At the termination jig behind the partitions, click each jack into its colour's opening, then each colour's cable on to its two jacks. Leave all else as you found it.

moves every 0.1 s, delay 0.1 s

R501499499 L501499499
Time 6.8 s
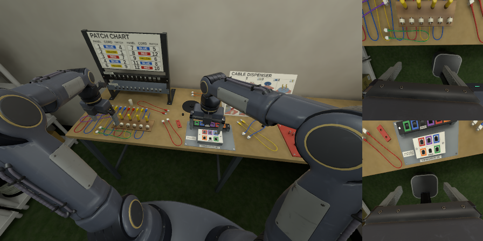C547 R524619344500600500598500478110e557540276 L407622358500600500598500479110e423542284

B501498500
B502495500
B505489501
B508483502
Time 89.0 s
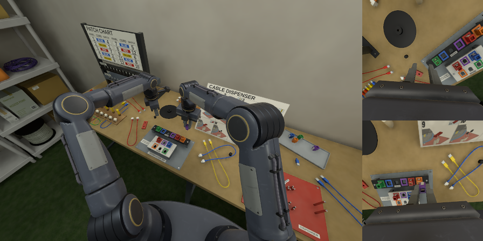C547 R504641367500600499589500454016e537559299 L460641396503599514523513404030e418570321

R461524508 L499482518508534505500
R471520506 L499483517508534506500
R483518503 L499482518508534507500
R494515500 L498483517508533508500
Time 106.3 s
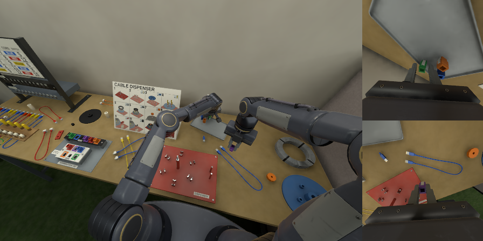C547 R556635330495600493582500443016e570539267 L546668414509591540405520477030e482605339

hold
hold
hold
hold
R506500500500499500500 L499494498
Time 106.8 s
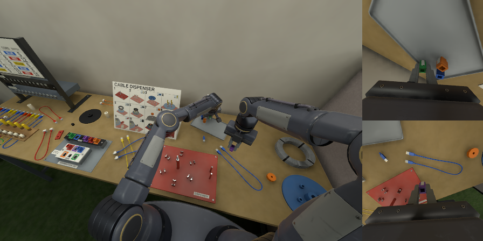C547 R556635330495600492582500443016e570539267 L546668414509591540405520477016e482605339

R515500501500498500500 L499488497
R523499502500497500500 L498478493500499500500
R527499503500496499500 L496471487
R520499502 L491468477499497499500e478474501
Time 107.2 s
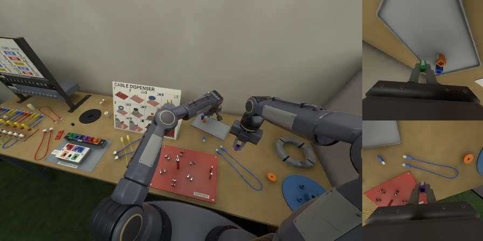C547 R563635332495600492584500446016e572539267 L546662412509591540405520476016e480601339

R509499500500499500500 L487471467497495499500e471473500
R503499500 L483473458496493498500
L480475452496492498500
L479477450496492498500
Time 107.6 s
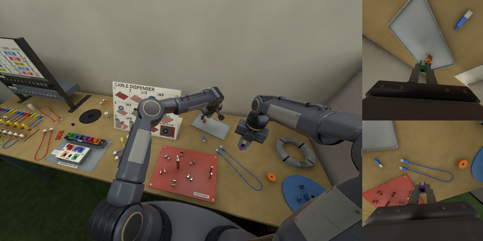C547 R568635332495600492585500447016e573540267 L540650397508592538408521468016e469588339

L479477449496492498500e471471489
L480477449496491498500e473474487
L481478451496491498500e477474486
L483480457496492499500e481477486
